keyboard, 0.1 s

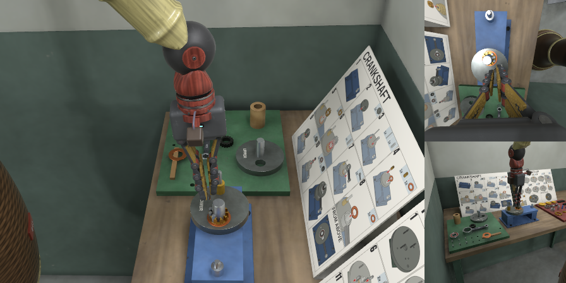R -33 601 590, 6 99 -9, -100 5 -3, 5. Camera 743, -3 64 77, 100 4 0

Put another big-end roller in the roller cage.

> d1 f1 s2 x5
